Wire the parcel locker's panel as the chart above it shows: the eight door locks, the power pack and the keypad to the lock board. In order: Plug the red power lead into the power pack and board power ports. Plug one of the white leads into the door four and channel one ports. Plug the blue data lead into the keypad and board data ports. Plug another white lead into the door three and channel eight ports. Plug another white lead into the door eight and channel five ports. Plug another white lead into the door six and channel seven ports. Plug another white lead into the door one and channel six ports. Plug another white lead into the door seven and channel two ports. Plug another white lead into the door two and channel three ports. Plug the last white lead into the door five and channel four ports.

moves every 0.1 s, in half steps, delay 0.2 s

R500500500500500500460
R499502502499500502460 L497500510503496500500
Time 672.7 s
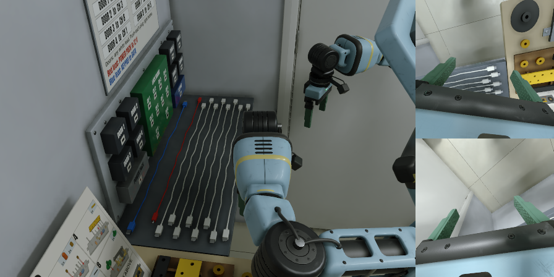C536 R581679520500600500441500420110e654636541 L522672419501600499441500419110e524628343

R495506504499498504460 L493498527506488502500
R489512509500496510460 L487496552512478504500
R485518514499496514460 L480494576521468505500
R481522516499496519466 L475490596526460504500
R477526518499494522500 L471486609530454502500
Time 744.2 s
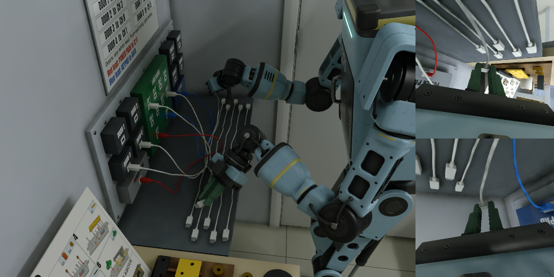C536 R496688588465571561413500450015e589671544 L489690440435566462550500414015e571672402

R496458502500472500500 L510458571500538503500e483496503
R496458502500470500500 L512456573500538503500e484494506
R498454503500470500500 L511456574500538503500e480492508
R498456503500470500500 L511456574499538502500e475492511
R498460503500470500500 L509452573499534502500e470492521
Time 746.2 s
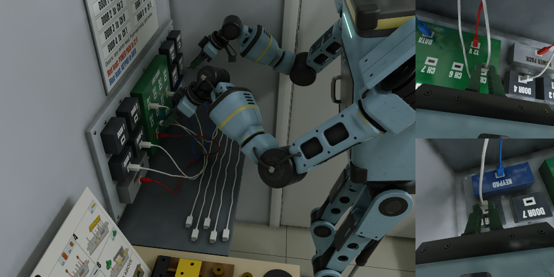C536 R477660589431571513482500402015e581660572 L460660493431571514481501402015e538652428

hold
hold
hold
R486500502 L490502503
R473500503 L482504504
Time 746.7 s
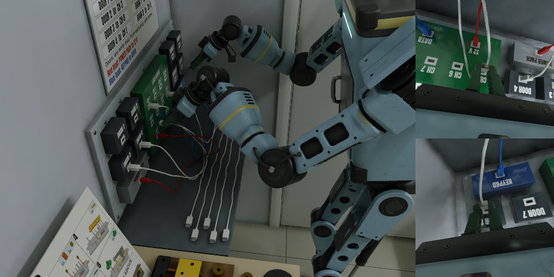C536 R477660589431571513482500402015e581660571 L460660493431571513482501402015e538652428

R473500503 L481504506
R480500503 L482502504
R483500503 L483500503
R482500502 L482500502
R475500504 L475502504
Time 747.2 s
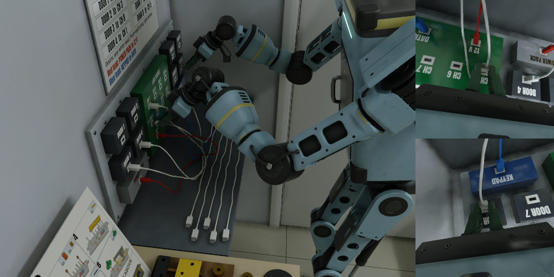C536 R472660590431571513482500402015e577658571 L456661494431571513482501402015e537651429

R472502505 L471502506
R475502504
L482502504
hold
hold
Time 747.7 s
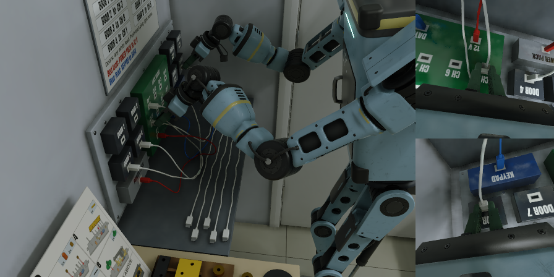C536 R470660590432572513482500402015e574656571 L454661495432572513482500402015e535649431

hold
hold
hold
hold
hold
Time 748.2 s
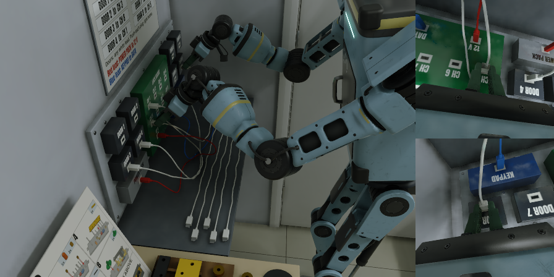C536 R470660590432573513482500402015e574656571 L454661495432572513482500402015e535649431

hold
R489502502 L489502502
R496502499499500504512 L494502501502502504512
R496502499500500503500 L497502500
hold
hold
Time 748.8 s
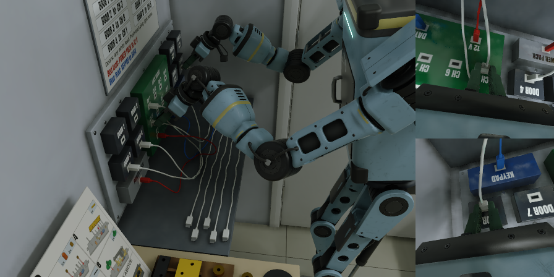C536 R469660590431572512482500402021e575656571 L454661495431571513481501402023e535649430

R504496501
R508496499 L508496499
R516494499 L520492497
R528490498500502500500 L542488493
R537484500500506503500 L563484488
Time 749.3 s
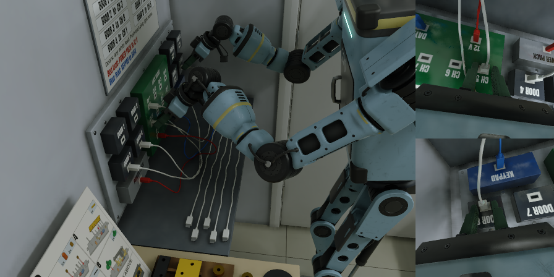C536 R470660590431571513482500402027e575657571 L455661495431571514481501402027e536650430

R542488503502512504500 L582488485
R542494510502518504500 L593494483e534534477
R540498516501524506500 L599498482e538534475
R540502519503526507500 L600500481498498499500e540532479
R542502520504526508500 L590500474499492502500e540528479
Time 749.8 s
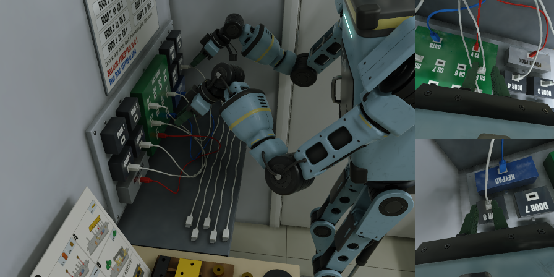C536 R479657591431570520473500404027e582661571 L473658491431571514481501402027e543657425

R542504520503528507500 L574504462499486504500
R540502519503528507500 L551504450499480509500
R539506518504528505500 L533508440499472512500
R536512516502528504500 L519514432499468512500
R531518512500530503500 L510522431500466510500
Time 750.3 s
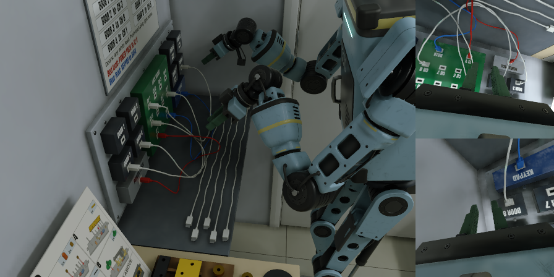C536 R491658596434564539450500414027e591666566 L494658482427568507490500400027e553665418

R524526508500530500500 L501530434500464507500e543520489
R520534502498528499500 L492538435499464502500e557524509
R517538500498528499500 L488544437500464497500e564524521
R517538500498528499500 L488546437501462498500e561518529
R517540500497528498500 L488548437501462498500e557514534
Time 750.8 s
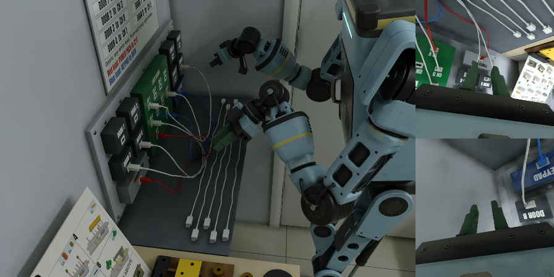C536 R499664599446563555428499430027e594670558 L496665464424563483522500402027e565671414

R517540500497530498500 L488548437501464496500e540508526
R517538500498530496500 L487548439501464496500
R516540499498528496500 L484548444502462497500
R512544497497528498500 L477546454502462497500
R510546497496528499500 L470542463502464497500
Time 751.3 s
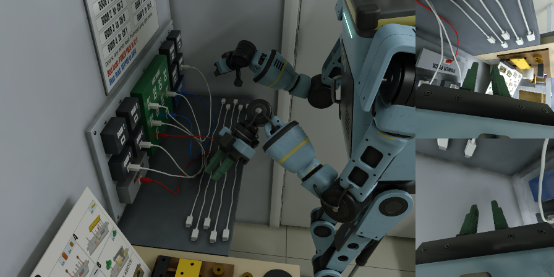C536 R504675599464565567412500453027e592671549 L493677447437566459554500416027e577674420

R505550496494528498500 L461542472504464498500
R502552494494528498500e474492484 L456542478505464496500
R500550493494526498500 L456540483505466496500
R499546492494524498500 L462536485504470498500
R499536494496518499500 L471526489504476498500
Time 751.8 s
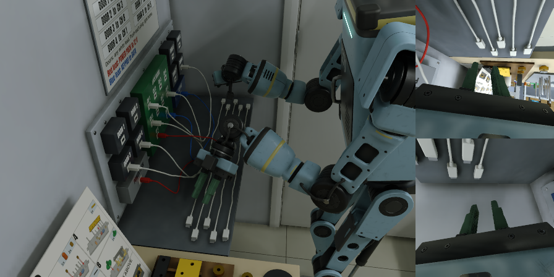C536 R506688598484569571402500478027e588671543 L484690437457569442580500440027e569671428

R500522497498512499500 L480516493503484500500
R501510498 L491508499
R503504500500502500500
hold
hold
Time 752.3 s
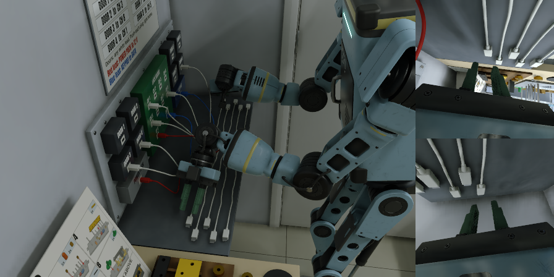C536 R506696597495571570400501493027e583669540 L477696435470571436590500457027e560666433

R498510499 L500510500501500498500
R498522499 L499520502
R500532500 L500530503
R500534500 L500534503
R500528500 L502530501
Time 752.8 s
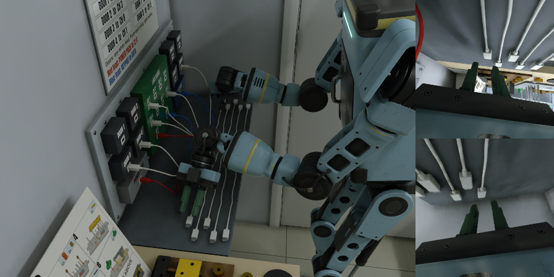C536 R506698597496571570400501493027e583669540 L477698435470571436590500457027e560666433

R500520500 L500518500
R500510500 L500510500
hold
hold
R500500500500500500473 L500500500500500500473
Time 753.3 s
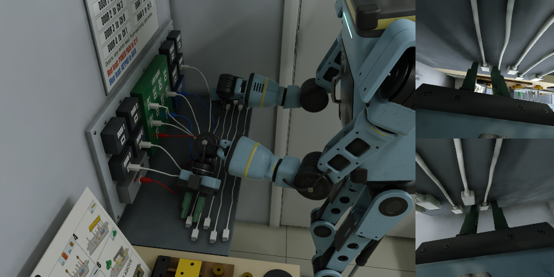C536 R506705597496571570400501493027e584669540 L477705435470571436590500457027e561666433

hold
hold
hold
R500498500 L500498500
R498492499500498500500 L500490503500502500500
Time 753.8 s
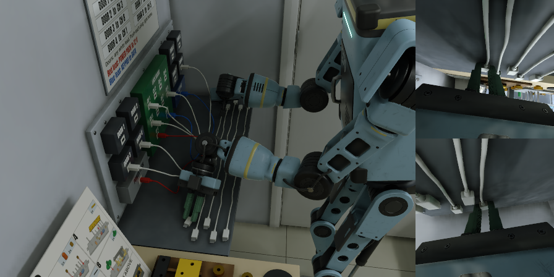C536 R506705597495571570400501493015e584669540 L477705435470571437590500457015e561666433

R498484496500496500500 L503482507500506500500
R498472496502490501500 L510466517499514502500
R498460496503482502500 L521450530499520502500e524514490
R496450499503476502500 L532438541498528499500e531516488
R494446501504472501500 L539434552498534499500e531514488
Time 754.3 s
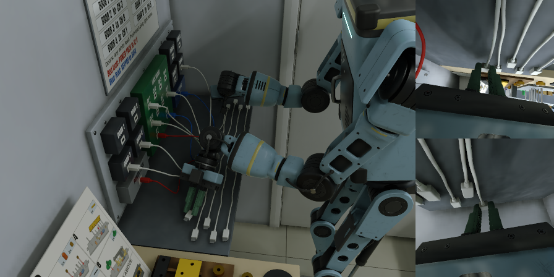C536 R505700596491570570401500487015e585670540 L478699438465571439587500450015e563667433

R493442503506468502500 L537434566500536500500e521508491
R495442504504468501500 L531438574500536500500e507502497
R493440503504468501500 L524440584500536500500e493496507
R494438501504468501500 L517442593498536499500e478490514
R495432496503468502500 L514444597500536500500e472484519
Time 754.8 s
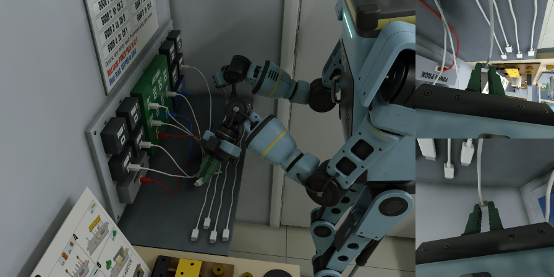C536 R504685596470568568408500460015e592672544 L488682455447571454566500425015e569670430

R495428494502468504500 L514446597500536500500e469482522
R493426493503468502500 L514448597500538500500e465480524
R494428491503466502500 L514452597501538498500e462478522
R494424491502466504500 L511460594501538498500e463476520
R493424493500468503500 L507472589500538500500e472478519
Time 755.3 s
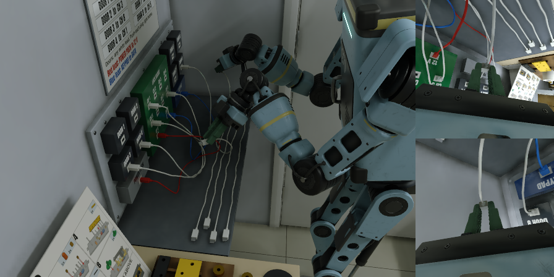C536 R502666595449565557425500434015e595672552 L492667481434571474536500407015e562666436

R494426491502468501500 L507484586501538498500e477480515
R493428490502468501500 L505490585503538500500e479482515
R485436489500468500500 L502492583503538500500e476480512
R477448488500468497500 L496494578501534498500e464474509
R462462488497470493500 L475494566500528500500e462470512
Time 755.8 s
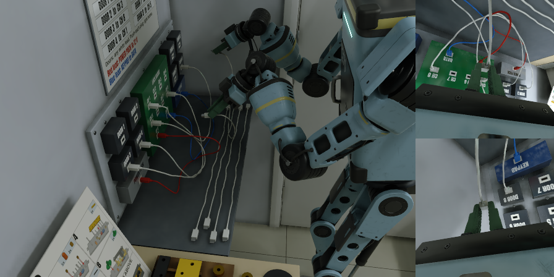C536 R500645592433563539449500414015e591668563 L494661505429571499501500400015e554660441

R449478488495470489500 L450498553500520500500e468470514
R442488488497472488500 L424500537503512500500
R440492491497476490500 L406498524
R439498496497484493500 L405502515
R444500502498490496500 L417502512
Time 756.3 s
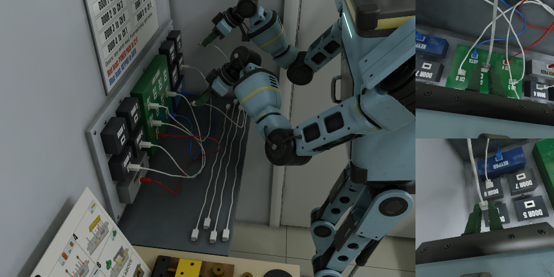C536 R488638589430569518475500403015e579659571 L482660520431571513482500402015e545652445

R460500504 L443500508
R476500502500498500500 L466500503
R489500502 L484500501
hold
hold
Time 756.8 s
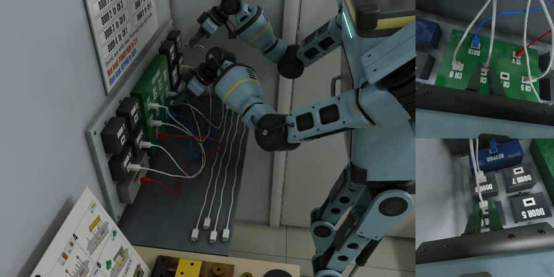C536 R477638589431571512482499402015e570652573 L466660523431571513481501402015e538643450

hold
hold
hold
hold
hold
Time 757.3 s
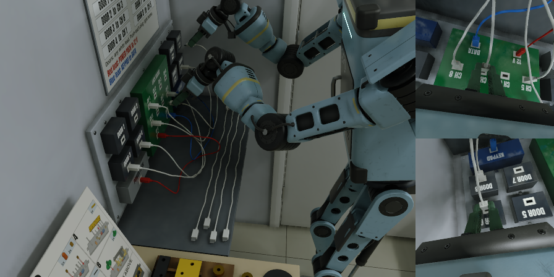C536 R477637589431571512482499402015e570652573 L466660523431571514482501402015e538643450

hold
hold
hold
hold
hold
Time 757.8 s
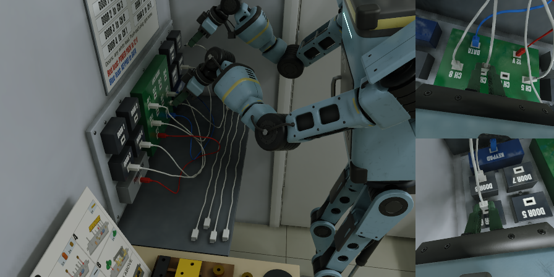C536 R477637589431571512482499402015e570652573 L466660523431571513482501402015e538643450

hold
hold
hold
hold
hold
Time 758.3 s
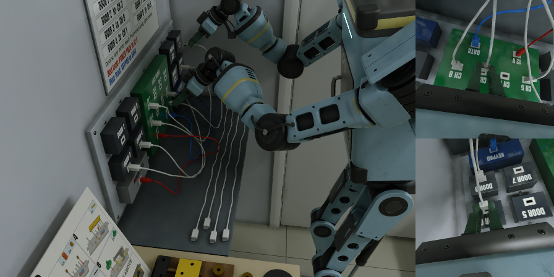C536 R477637589431571512482499402015e570652573 L466660523431571513482501402015e538643450

R488500499 L490500503
R477500501 L482502504
R477500501 L479502505
R482500502 L482502504
R483500503 L483500503e486484499
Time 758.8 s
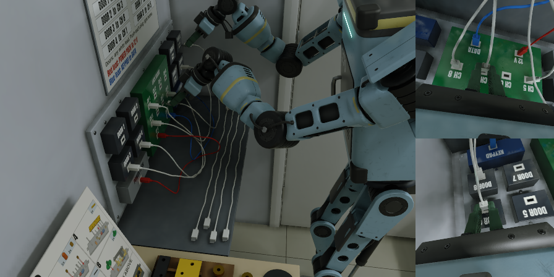C536 R474638590431571512482499402015e568651572 L463661524431571513482501402015e538641451

R482500504 L482500502e482480497
R478500504 L476502502e484480498
R475500504 L472502505e487480501
R475500504 L475502504e490486500
hold
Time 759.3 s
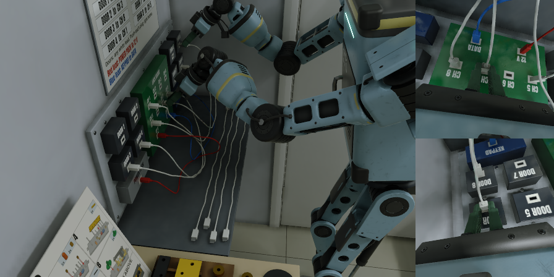C536 R471638590432573512482499402015e565649572 L460661524431572513482501402015e535637451

hold
hold
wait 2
R490500500 L489502502
R496500499500500503512 L494502501502500504512
R496500499500500503500 L497502500
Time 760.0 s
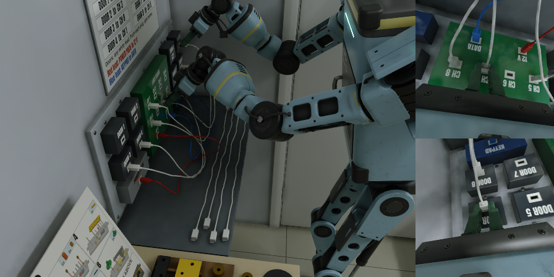C536 R470638590432573512482500402015e564648572 L460661524432572513482500402015e534636451

hold
hold
R504498501
R510496500 L511496498
R517494497 L522492496
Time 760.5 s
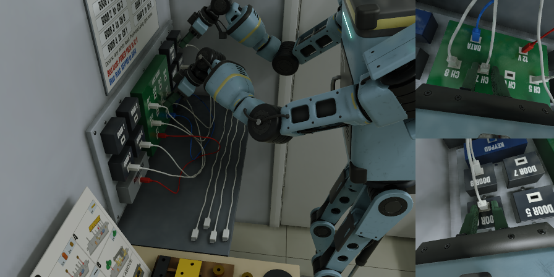C536 R469638590431572512482500402027e565649572 L459661524431571513482501402027e534637451

R530488497500504500500 L543486492
R541486498500508500500 L564484487
R546490501500514500500 L583488484
R545498506500522500500 L592494478500498500500
R545500510500528500500 L582500461498492503500e525542469
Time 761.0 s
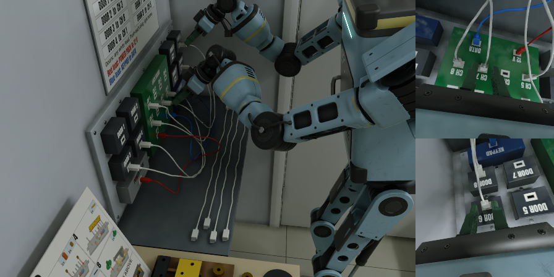C536 R476635590431571514479500402027e568651573 L468658523430571514482501402027e536642447

R545502513500530500500 L562504441498484506500e521538461
R543504512502532501500 L540506418500476510500e519538452
R543508512500532500500 L522510400499468512500e517536446
R543514509500532500500 L510516394499464512500e515532444
R540520506500532500500 L501524392499464509500e516528443
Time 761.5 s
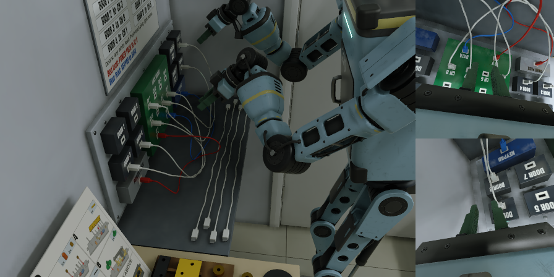C536 R488635592437571532455500411027e573656571 L488658509426567506492501400027e543654437

R537538500500530500500 L495534390499464504500e518524444
R532550493500530500500 L488538390500464500500e517520446
R531562488500532500500 L487542392500464497500e517518448
R529566487500532500500 L487544395501466496500e519516450
R529568487500532500500 L487544395502466497500e521514451
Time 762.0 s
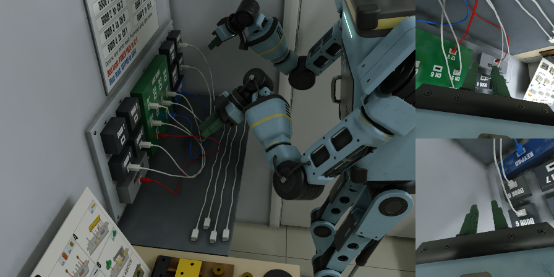C536 R499644593449571549431499428027e579662565 L488665480424563482524501403027e548661422

R529568487501532498500 L489544396501464498500e521512454
R529568487501530498500 L490544397500464497500e518510458
R527570487500530500500 L490544401501466496500
R519572487500530500500 L490544411502466497500
R513574489500530500500 L490542421502464497500
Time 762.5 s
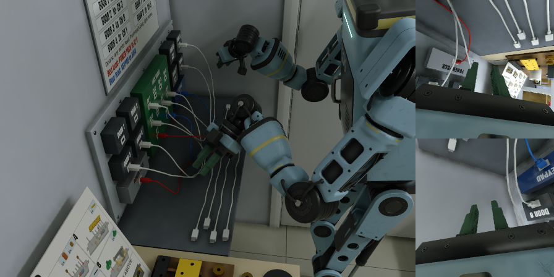C536 R507662589466571562412500452027e588669556 L484677452436565459555500416027e553665409

R506580492498528499500e505506472 L492544433504462495500
R501582491498528499500e499502474 L494544444505462496500
R500578493500526500500 L496542450504464498500
R500570493500524500500 L496538455504468498500
R499554494498518499500 L497530466504476498500
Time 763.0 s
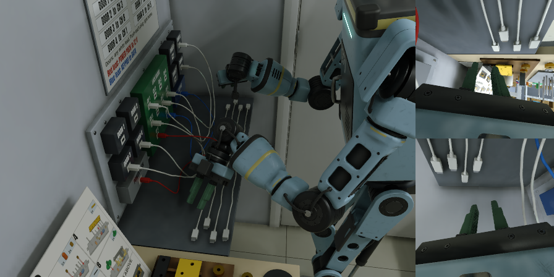C536 R510683586485571569402501478027e591671547 L482689431456569442580500440027e556666406

R498534496500512500500 L498518479501484498500
R501516498 L500508490501492498500
hold
R500500500 L500500500
hold
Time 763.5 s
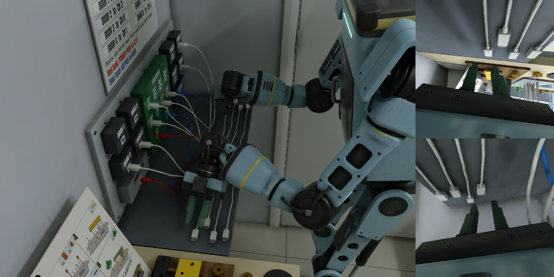C536 R510696585496571571400501493027e589671542 L481696423470571436590500457027e556666408

R500502500 L500502500
R500510500 L500510500
R501520498 L500520500
R500530497 L500530500e501502498
R500536497 L500534500
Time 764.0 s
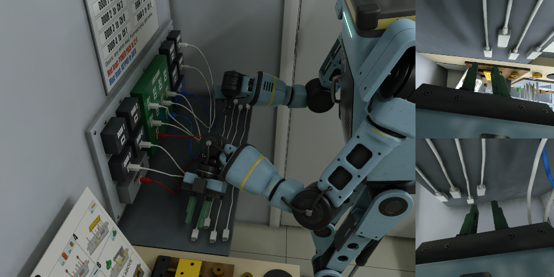C536 R510697585496571571400501493027e589671542 L481697423470571437590500457027e556666408

R498530499 L498530499
R500518500 L500520500
R500508500
hold
L500500500
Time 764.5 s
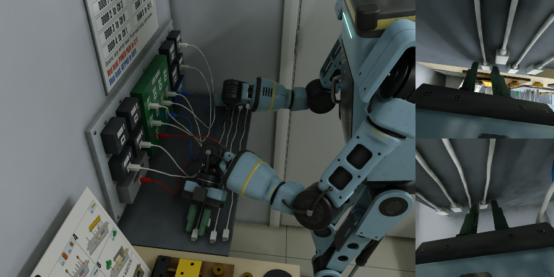C536 R510704585496571571400501493027e590671541 L481705423470571437590500457027e557667408

R500500500498500499473 L500502500500500500473
hold
hold
hold
R498496499 L500494500500502500500
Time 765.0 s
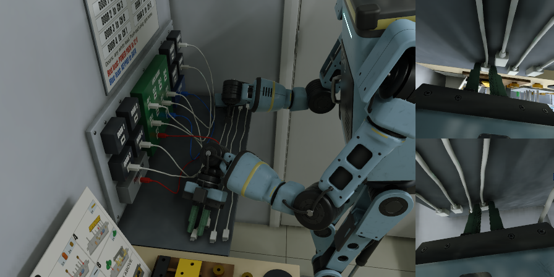C536 R510705585496571570400501493015e590671541 L481705423470571437590500457016e557667408

R498488496500496503500 L500486503
R497470488500492503500 L499470504499506502500
R494450478502486501500 L498450503499510502500
R488430465502482501500e502500501 L494428498500514500500
R488420452500478500500 L492412494498514499500
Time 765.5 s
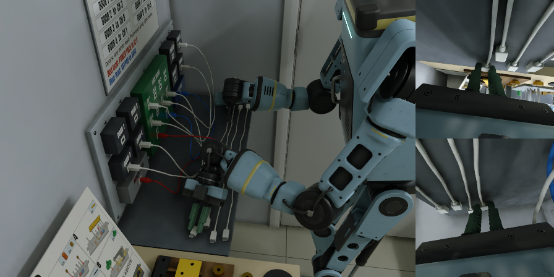C536 R510702584493571570401500490015e591672541 L481702423468571437589500455015e557667408

R483416441501474498500 L491402491498516499500e475482470
R480424429501470498500 L490400490500518500500e485490487
R478430418500468500500 L490400490500520500500e499502514
R477438412500466500500 L490404493498524499500e503506527
R477442409500464500500e487494453 L489406495497530500500e496500519
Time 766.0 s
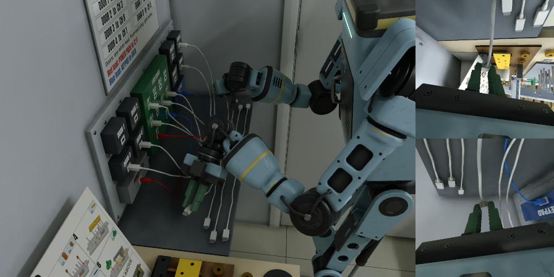C536 R505681569477571567406500467015e590671539 L479678422459571443581500441015e553664402

R475446408500464500500e487492446 L486408495499534502500e488494513
R475452408500464500500e483490473 L485412497500534500500e482490514
R475464415500464500500e482492494 L484416501500534500500e478488521
R473476421500462500500e486494495 L483428510500536500500e477486518
R473488424498462499500e491496491 L480448518500536500500e476486505
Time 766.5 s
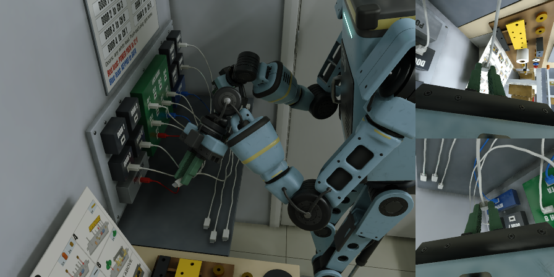C536 R499665544456571555422500438015e585670530 L476652420444571457561500421015e551663407

R473490424498462499500e488496503 L475466524500536500500e481488496
R475494425500462500500e485496507 L472484529500536500500
R475494428500462500500e487494501 L470492535500536500500
R474494427498460499500e486494495 L470494538500536500500
R470492432498462499500e482490494 L473492537502536501500
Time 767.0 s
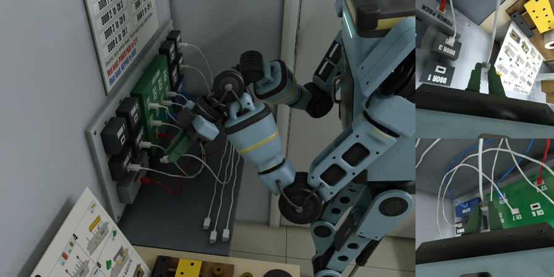C536 R492661523440571537448501414015e582668530 L470640426433571478531500405015e545660409

R464498440500468500500e478488496 L473496537500538500500
R447496457499476502500 L470492535500536500500
R427502482500484500500 L467496535500532500500
R416502501500492500500 L462500532502528501500
R416502511 L455502524502520501500
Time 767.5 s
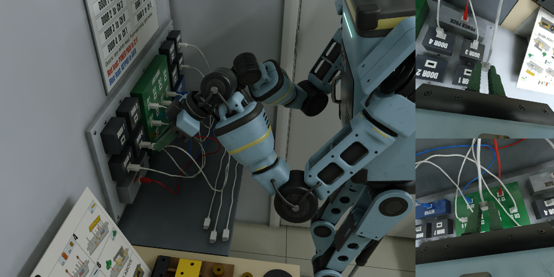C536 R482660507432571516477500403015e575665528 L462638436430571502497500400015e542657408

R432500513 L457500516500510500500
R456500510 L469500509500504500500
R477500508 L484500506
L494500501
hold
